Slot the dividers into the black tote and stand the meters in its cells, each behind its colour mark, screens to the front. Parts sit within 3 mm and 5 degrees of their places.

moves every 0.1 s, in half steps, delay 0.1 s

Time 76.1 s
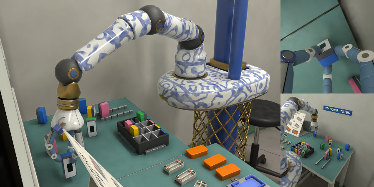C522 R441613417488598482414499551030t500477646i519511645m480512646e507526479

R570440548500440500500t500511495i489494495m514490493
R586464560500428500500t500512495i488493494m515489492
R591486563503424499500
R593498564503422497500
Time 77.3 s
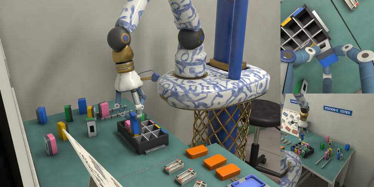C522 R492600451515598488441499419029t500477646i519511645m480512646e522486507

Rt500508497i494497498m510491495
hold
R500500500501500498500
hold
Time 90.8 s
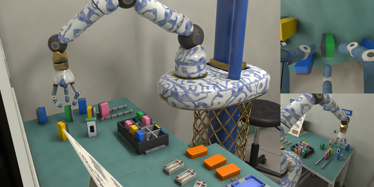C522 R416614514500600500404500528048t500468646i527516646m472516646e486510518

R498526499500502500500t500508500i494496500m506496500
R500518500t500512500i491494500m510494500
R500510500t500512500i491494500m510494500
R500506500t500502499i498499499m502499499
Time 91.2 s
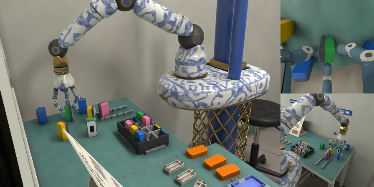C522 R416619514500600500404500529036t500475647i523514646m477513646e485512518

R500504500t500504498i494496497m506496497
Rt500509495i488493494m512493494
Rt500512495i485491493m515492493
hold
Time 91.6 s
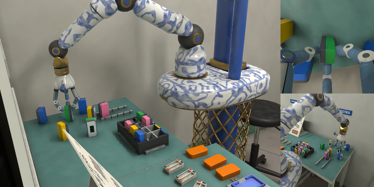C522 R416619514500600500404500530030t500477646i520512646m480511646e484513518

R500500500
R501482498m513493494
R503460497i487491493
R515434492500498500500
R533418483500496500500
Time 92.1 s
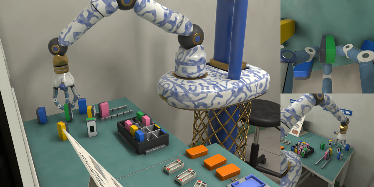C522 R416616514500600500404500529030t500478646i520512646m480511645e486510518

R563418468500492500500
R588432457502490501500
R601460449503488499500
R607486444501486498500
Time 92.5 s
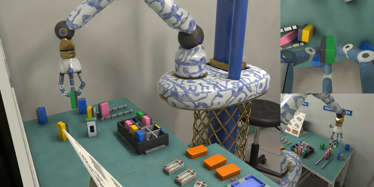C522 R428599508498600500403498524029t500478646i520512646m480511645e499496517

R607498444501486498500
R608500445501486498500
R608500445501486498500
R606500446501488498500
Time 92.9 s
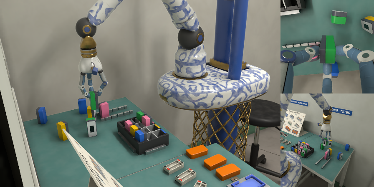C522 R451598496498600501401498514029t500478646i520512646m480511645e514486515

R603500448503488499500
R596504451503488499500
R571508464501490498500t500510496i489491495m511493495
R544510476t500511495i487490493m512492494
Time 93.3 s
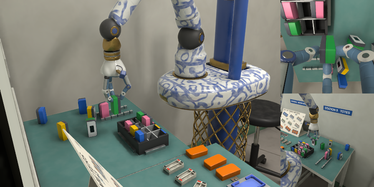C522 R474598484498600502400498505029t500478646i520512646m480511645e526481515

R520508490t500509496i490492495m510494495
Rt500507497i492493496m507495497
hold
R500498500500498500500
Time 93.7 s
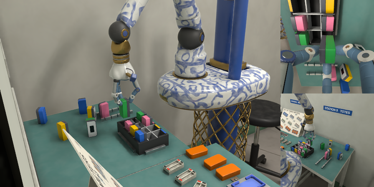C522 R480600481498600502400498503030t500477646i520512646m480511645e528481514

Rm508496497
R500502500
R499518502502500501500
R499532502
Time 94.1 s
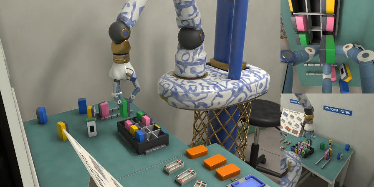C522 R480600481498600502400498502030t500477646i521511646m480511646e528481514

R500534500502500501500
R500528500
R500526500
R500530500
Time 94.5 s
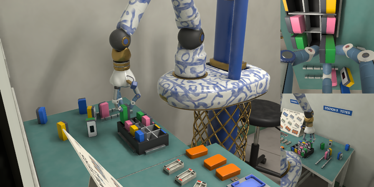C522 R479607481498600503400498502030t500477646i521511646m480511646e525483510

R498538499
R500544500
R500536500t500509496m508494496
R500522500t500507497i493494496m507495497
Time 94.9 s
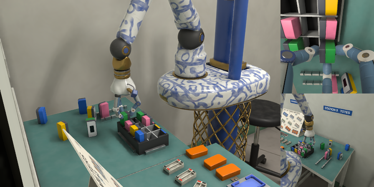C522 R479615481498600503400498502030t500477646i521511646m480511646e521487506

R500512500t500502499i497498499m502499499
R500506500t500499500i501500500m500501500
Rt500499500i501501500m499501500
Rt500498500i502501500m498501500
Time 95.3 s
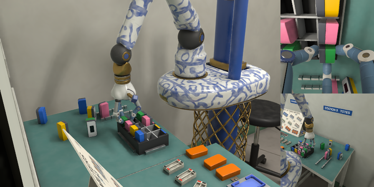C522 R479619481498600503400498502032t500476646i521512646m480512646e520489504

Rt500498500i502501500m498501500
Rt500496500i503501500m497502500
Rt500497500i502501500
R500496500m497502500
R500480500t500499500i501501500
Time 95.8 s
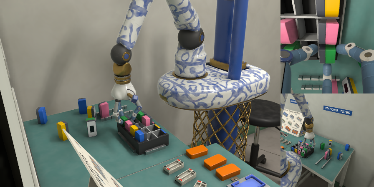C522 R479619481498600503400498502039t500472646i524514646m477514646e520489504

R498462499500498500500m498501501
R484460499500490500500i501501501
R461468498501476498500t500497501i503502501m498501501
R428482495501454498500m498501500e465516505
